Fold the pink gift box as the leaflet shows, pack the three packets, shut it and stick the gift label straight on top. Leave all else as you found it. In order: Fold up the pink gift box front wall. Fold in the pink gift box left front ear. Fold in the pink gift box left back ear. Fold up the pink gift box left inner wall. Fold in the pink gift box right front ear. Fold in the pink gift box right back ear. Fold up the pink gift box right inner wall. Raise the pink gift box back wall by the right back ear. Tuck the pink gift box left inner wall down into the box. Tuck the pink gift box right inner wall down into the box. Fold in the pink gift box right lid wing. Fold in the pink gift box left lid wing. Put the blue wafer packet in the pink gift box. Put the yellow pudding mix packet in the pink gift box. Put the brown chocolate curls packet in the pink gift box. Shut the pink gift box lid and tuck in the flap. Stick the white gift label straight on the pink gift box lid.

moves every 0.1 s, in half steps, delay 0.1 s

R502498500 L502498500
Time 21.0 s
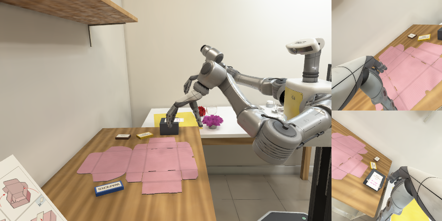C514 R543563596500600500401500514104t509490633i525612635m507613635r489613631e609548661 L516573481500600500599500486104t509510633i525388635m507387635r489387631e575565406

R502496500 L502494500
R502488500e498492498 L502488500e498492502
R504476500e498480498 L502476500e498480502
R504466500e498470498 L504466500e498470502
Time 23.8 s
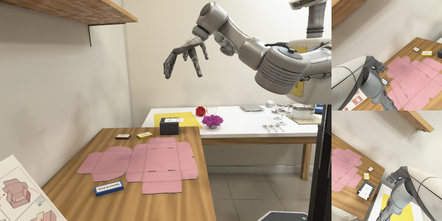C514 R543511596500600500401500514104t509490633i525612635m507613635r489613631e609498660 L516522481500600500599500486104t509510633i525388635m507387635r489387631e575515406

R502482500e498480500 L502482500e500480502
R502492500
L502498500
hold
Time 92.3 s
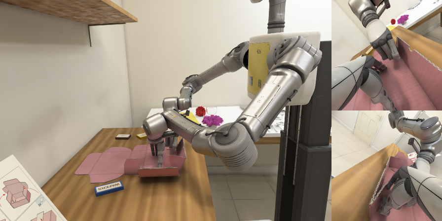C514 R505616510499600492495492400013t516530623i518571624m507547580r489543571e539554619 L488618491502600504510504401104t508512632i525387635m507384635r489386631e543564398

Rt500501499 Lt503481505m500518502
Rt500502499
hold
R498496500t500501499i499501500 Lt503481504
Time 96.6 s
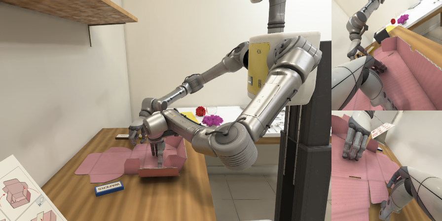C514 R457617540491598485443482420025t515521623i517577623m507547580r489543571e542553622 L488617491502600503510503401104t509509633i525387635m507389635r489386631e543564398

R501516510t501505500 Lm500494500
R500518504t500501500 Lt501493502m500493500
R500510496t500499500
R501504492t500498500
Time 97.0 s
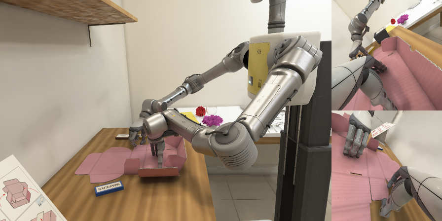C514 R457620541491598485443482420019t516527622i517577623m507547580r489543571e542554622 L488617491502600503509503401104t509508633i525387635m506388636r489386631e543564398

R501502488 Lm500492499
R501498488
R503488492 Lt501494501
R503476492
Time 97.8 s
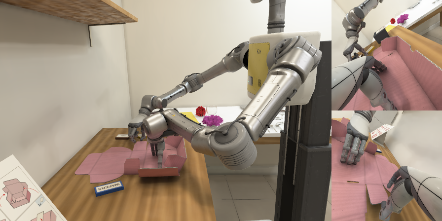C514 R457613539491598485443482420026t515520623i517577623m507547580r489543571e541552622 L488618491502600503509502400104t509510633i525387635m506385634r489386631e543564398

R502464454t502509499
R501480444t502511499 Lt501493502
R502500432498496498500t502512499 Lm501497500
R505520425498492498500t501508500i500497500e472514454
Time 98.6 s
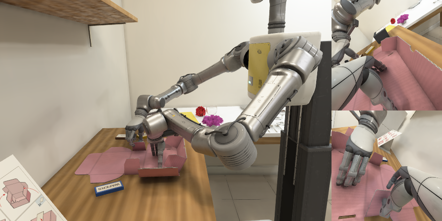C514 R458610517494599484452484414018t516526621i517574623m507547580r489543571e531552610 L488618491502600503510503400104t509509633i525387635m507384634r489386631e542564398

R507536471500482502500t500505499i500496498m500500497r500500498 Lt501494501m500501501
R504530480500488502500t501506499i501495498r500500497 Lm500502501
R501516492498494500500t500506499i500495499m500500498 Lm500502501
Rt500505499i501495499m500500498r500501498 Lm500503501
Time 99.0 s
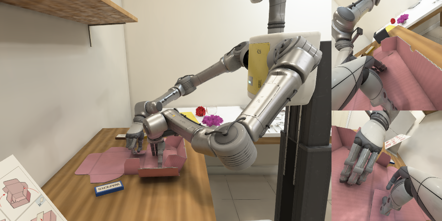C514 R459618510495598483465483408011t517531621i518569622m507547577r489543569e528553604 L488618491502600503510503400104t509510633i525387635m507384635r489386631e542564398

R500498500500500500500t500506499i501495499m500500498r500501498 Lt501494502
Rt499497502i499504502m500500502r500500503 Lm500504501
Rt499495502 Lt501494502
Rt499493502 Lm500504502
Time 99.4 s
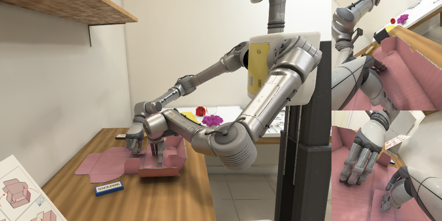C514 R459617510495598483465482408006t517535621i519567622m507547577r489544569e528553603 L488618492502600503510503400104t509510633i525387635m507384634r489386631e543564398

R501482506500504500500t499493502i500503501m500500502 Lm500505502
R498446518500510500500t499494501i500502500m500500502
R499418530500512502500t499494501i500503500
R503412538t499497500i499503500 Lt501495501m499506502
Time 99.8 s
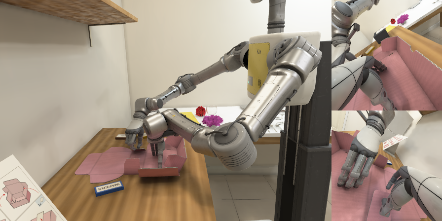C514 R459612512495598483462482409016t516527623i518571624m507547579r489544571e529551606 L488618492502600503510503400104t509510633i525387635m507385635r489386631e543564398

R515430551500508502500t500500499i499503500
R528462570502516500500
R540488585500522498500i500502500 Lm500506502
R544500590498524498500 Lm500507502
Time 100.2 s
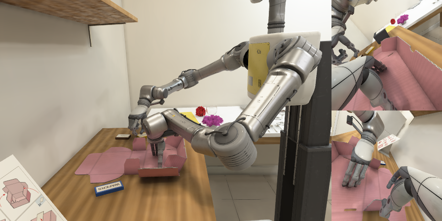C514 R461598523492598484455482413019t516526623i517575624m507547580r489544571e534545619 L488618492502600503509503400104t509511632i525387635m506385635r489386631e543564398

R544506590498526498500t500499500
R546514588500524498500 Lt501495501
R546526584500520498500i500501500 Lm500507502
R543538578500514498500
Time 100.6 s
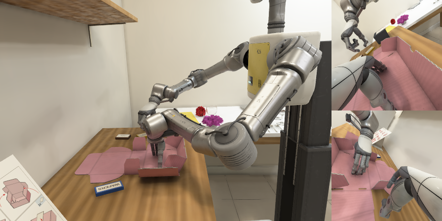C514 R472599545489598485438482424020t516525622i517576624m507547580r489544571e550547634 L488618492502600504509503400104t509512632i525387635m506385635r489386631e543564398

R541552573500510498500
R538564565 Lm500508502
R533562551
R523542532502500500500e523498512
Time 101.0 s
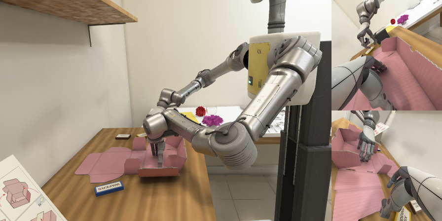C514 R479609559489598485433482428021t515525622i517577624m507547580r489544571e565548642 L488618492502600504509503400104t509512632i525387635m506386635r489386631e543564398

R511522515
hold
hold
R500500498 Lm500509502
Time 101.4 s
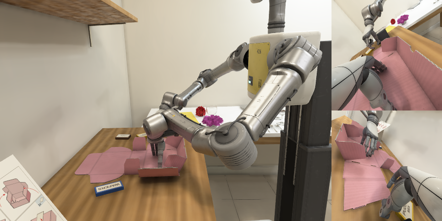C514 R482615563489598486433482428021t515525622i517577624m507547580r489544571e568548644 L488618492502600504509503401104t509512632i525387635m506386635r489386631e543564398

hold
R500508496
R501528492
R501534490
R501520490
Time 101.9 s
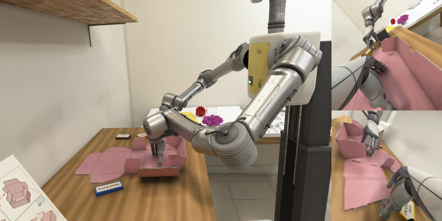C514 R482618563489598486433482428021t515525622i517577624m507547580r489544571e568550643 L488618492502600504509503401104t509512632i525387635m506386635r489386631e543564398

R499504488 Lm500510502
R501502488
R501496490
R501484490
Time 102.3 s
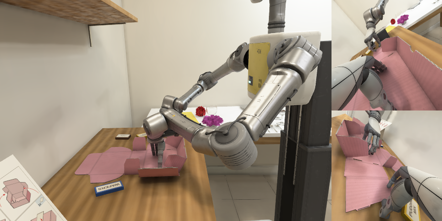C514 R482620561489598486433483427022t515524622i517577624m507547580r489544571e568552642 L488618492502600504509503400104t509512632i525387635m506386635r489386631e543564398

R502480496
R501488506
R501504512
R501516508t500501500 Lm500510502
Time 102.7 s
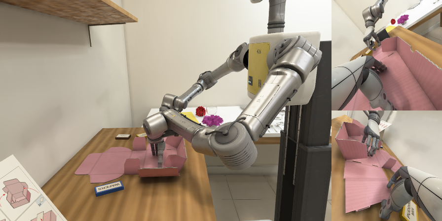C514 R482617561489598486434482427022t515524622i517577624m507547580r489544571e568551643 L488618492502600504509503401104t508512632i525387635m507386635r489386631e543564398

R502518500
R499510492
R499504490
R501502488
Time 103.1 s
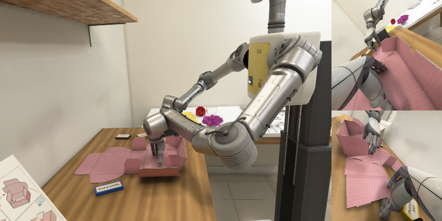C514 R482620562489598486433482427021t516525622i517577624m507547580r489544571e568551642 L488618492502600504509503401104t508512632i525387635m506386635r489386631e543564398

R501496488 Lm500511502
R501486492
R501470492
R501452490
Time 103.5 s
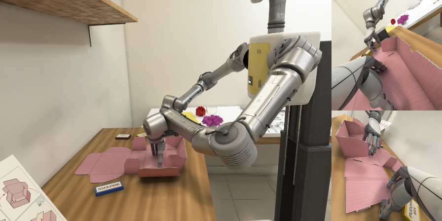C514 R482619561490598486433483427023t515523623i517577624m507547580r489544571e568552642 L488618492502600504509504401104t508513632i525387635m506386635r489386631e543564398

R500440482
R501434472t501503499
R500436458
R499442442t501504499
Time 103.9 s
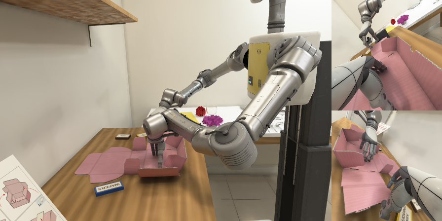C514 R482608558489598486433482427023t515522623i517577624m507547580r489544571e566548643 L488618492502600504509503401104t508513632i525387635m506386635r489386631e543564398

R499450426
R498456416t501505499 L505520493
R498460414t500501500i500499500
R500462414t501506499i501494498m500500499r500500499
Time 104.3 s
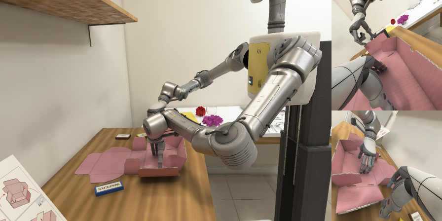C514 R482597545490598486433483427022t515523622i517577624m507547580r489544571e559550638 L488618492502600504509503400104t508513632i525387635m506386635r489386631e543564398

R502468415t501512498i502487496m500500496r500500497
R505478419t501521494i503480492 Lm500511503
R504488433t501515496i502487495m500500497r500500497
R502494458t500512497i501492498m500500497r500500497 Lm500512503
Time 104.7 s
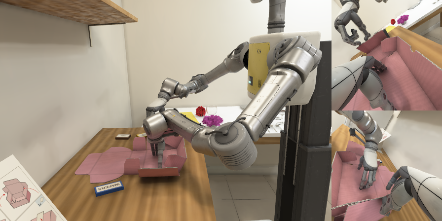C514 R483591527490598486433483427007t517533620i519564620m507547577r489544569e549556628 L488618492502600504509504401104t508513632i525387635m506386635r489386631e543564398

R500500480t498490504i498512506m500499504r500500503 Lm500512502
R499500494m500499504
Rt498489504i498511505m500500505
hold
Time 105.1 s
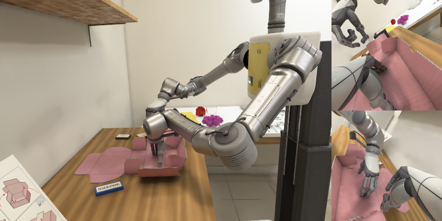C514 R483590522490598486433483428001t518538620i519563621m507546577r489543568e547558624 L488618492502600504509504401104t509512632i525387635m507386635r489386631e543564398

hold
R486496505499488492500
R473490510501478484500
R463486513500474480500
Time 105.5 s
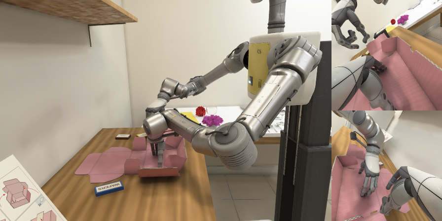C514 R483590522490599486434483427012t516531623i518571624m507547580r489544571e545555624 L488618492502600504509504401104t509512632i525387635m507386635r489386631e543564398

R463486513498474480500 Lm500512501
R465484515498474480500
R467484513498474480500
R467484511498474480500 Lm500513502
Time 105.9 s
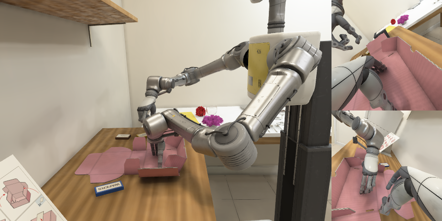C514 R475588525509599485449492414012t516531623i518571624m507547580r489544571e536540624 L488618492502600504509503401104t508512632i525387635m507386635r489386631e543564398

R467486511500474480500
R467486511500474482500
R467486509498474482500
R467488511498474480500
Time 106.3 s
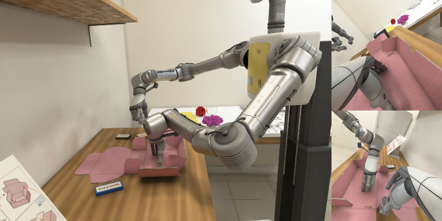C514 R468585528525596488466497406012t516531623i518571624m507547580r489544571e527534616 L488618492502600504509503401104t508513632i525387635m507386635r489386631e543564398

R469488511500474482500
R478490506501480488500
R490494501501488492500
R498498500
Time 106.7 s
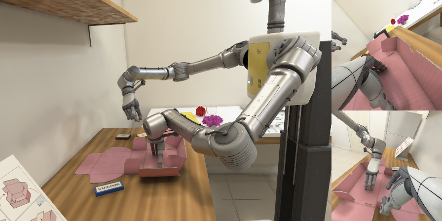C514 R463582530538592492483499402012t516531623i518571624m507547580r489544571e519532604 L488618492502600504510503401104t508512632i525387635m507386635r489386631e543564398

hold
hold
hold
Ri500502502 Lm500514502
Rt498493506i499511508m499501512r500499506
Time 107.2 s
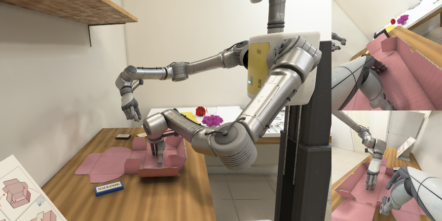C514 R462582531540591494485500401012t516531623i518571624m507547580r489544571e518531602 L488618492502600504509503401104t508512632i525387635m507386635r489386631e543564398

Rt495479512i501524512m498510534r499502528
Rt493466510i504534508m498540550r498523552 Lm500514503
Rt494468505i506528503m499561542r497562553
Ri506516499m501554521r500562533
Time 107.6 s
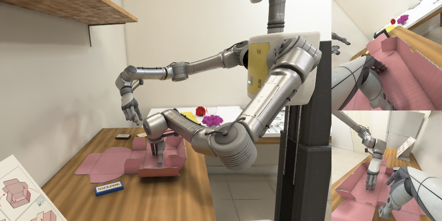C514 R462582531540591494485500401063t511505635i520601636m505568625r488552612e518531602 L488618492502600504509504401104t508512632i525387635m507386635r489386631e543564398

Ri504507499r501547508
Rt499496499m501511500r502520498
Ri501503499m501504499 Lm500514502
R500500498t500501500i501500500m500501500r500500499
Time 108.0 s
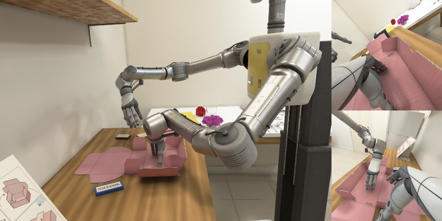C514 R462582531540591494485500401104t509491633i525612635m506611636r488612632e518531602 L488618492502600504509504401104t508512632i525387635m507386635r489386631e543564398

R499500494t500507502i500497501m500498500r500498500
R499502492t500502500m500499500r500499500
R499502492t500502500i500496500m500496500r500497500
R499502492t500502500m500496500r500495500
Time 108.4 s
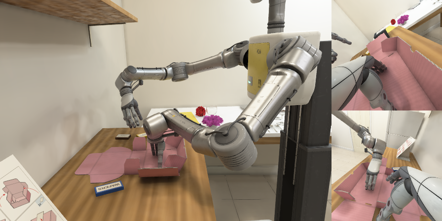C514 R462582530540591494485500401099t509495634i525610636m506611636r489611631e518532601 L488618492502600504509504401104t508512632i525387635m507386635r489386631e543564398

R501502492t501504500i500498500m500495500r500495500 Lm500514501
R501504492i500496500m500495500r500495500e495496492
R501504494t501503500m500495500r500496500
R499504494t501503500m500495500r500495500
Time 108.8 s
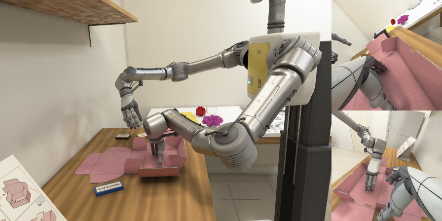C514 R462583528540591494485500401090t510498634i525604636m506605635r489605631e518531601 L488618492502600504509504401104t508513632i525387635m507388635r489386631e543564398

R499508494t501503500i500497500m500495500r500495500
R499512494t501503500i500497500m500495500r500495500
R500514496t501503500i500497500m500495500r500496500 Lm500510502
R502516496t501503500i500495500m500495500r500495500
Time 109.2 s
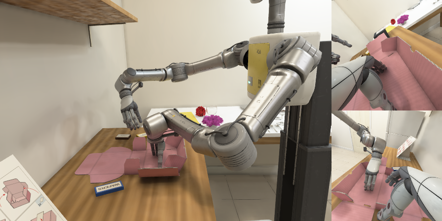C514 R462585527540591494485500401081t511502634i525600636m506598635r489599631e517532600 L488618492502600504509503401104t509512632i525387635m507389634r489386631e543564398

R502518496t501503500i500497500m500495500r500496500 Lm500509503
R502520498t501503500i500495500m500495500r500495500
R500522498t501503500m500496500r500496500 Lm500508503
R500524498t501506500i500494500m500495500r500495500
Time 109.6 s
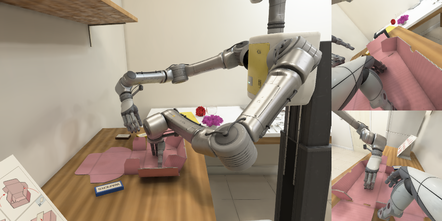C514 R462589527540591494485500401072t511506634i525596636m506592635r489593631e518534598 L488617492502600504509504401104t509512632i525387635m507389635r489386631e543564398

R500524500t501504500i500497500r500496500 Lm499507502
R500524500t501506500i500495500m500495500r500495500
R500526500m500496500r500496500 Lm499506501
R502526500t501506500i500494500m500495500r500495500
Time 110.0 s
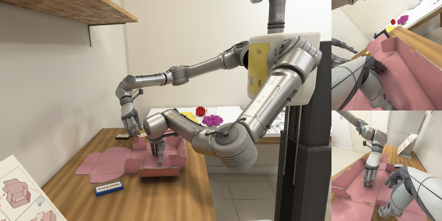C514 R462594527540591494485500401063t512510634i525591636m506588636r489588631e518537597 L488617492502600504509504401104t509512632i525387635m506389636r489386631e543564398

R502524500m500496500r500496500 Lm500505501
R500522500t501506500i500495500m500495500r500495500
R500520500i500495500m500496500r500495500 Lm500504502
R500520498t501504500i500494500m500495500r500495500
